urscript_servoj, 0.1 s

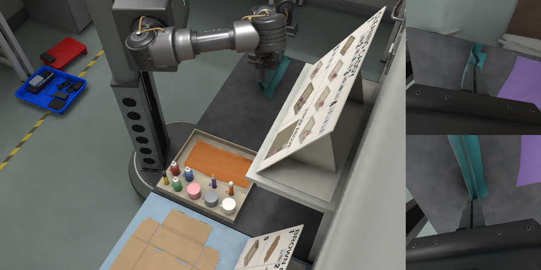R joints 98 -1 -115 105 -66 -1 -54, 440 -22 87, 5 -2 -100, 93 -37 5, 2. L joints 100 20 -120 103 -61 1 59, 514 164 87, 5 -2 -100, 93 -37 5, 2. Torso joints 747. Base. Camera 421 -1188 1253, -13 59 -80, 99 11 -8
servoj([1.7134, -0.0129, -2.0029, 1.8353, -1.1453, -0.0163, -0.9378]) # right
rq_move(250) # right
servoj([1.7392, 0.3561, -2.0886, 1.7988, -1.0660, 0.0103, 1.0361]) # left
rq_move(250) # left
set_torso([0.747])
set_base([0.000, 0.000, 0.0000])

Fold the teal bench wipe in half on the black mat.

servoj([1.6822, -0.0516, -2.0194, 1.8606, -1.1540, -0.0817, -0.8770]) # right
rq_move(251) # right
servoj([1.7075, 0.3881, -2.0981, 1.8634, -1.0424, -0.0785, 1.0583]) # left
rq_move(253) # left
set_base([0.000, 0.000, 0.0004])
